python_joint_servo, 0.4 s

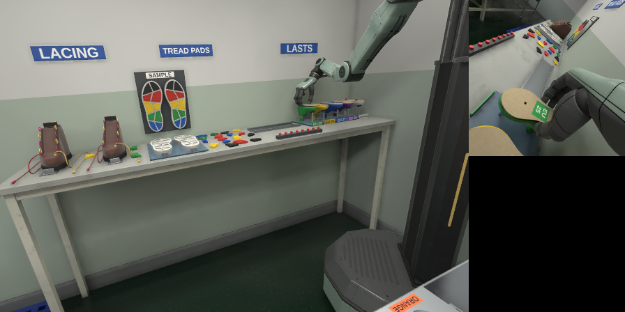R joints 63 44 62 41 -109 -93, 467 -481 946, 6 -1 -100, 74 67 4, 41, tips 19 23 149, 31 84 150, 8 83 150, -13 52 67. Torso joints 671. Base. Camera 292 1084 1111, 38 -87 -31, -92 -38 -7
arm.servo_j([1.097, 0.760, 1.080, 0.717, -1.904, -1.624])
arm.gripper.move(0.041)
arm.move_thumb(0.019, 0.023, 0.149)
arm.move_index(0.031, 0.084, 0.150)
arm.move_middle(0.008, 0.083, 0.150)
arm.move_ring(-0.013, 0.052, 0.067)
torso.move(0.671)
base.move(0.000, 0.000, 0.000)

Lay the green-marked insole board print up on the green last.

arm.servo_j([1.097, 0.758, 1.055, 0.711, -1.885, -1.642])
arm.gripper.move(0.027)
arm.move_thumb(0.020, 0.033, 0.148)
arm.move_index(0.031, 0.080, 0.150)
arm.move_middle(0.008, 0.080, 0.149)
arm.move_ring(-0.013, 0.051, 0.068)
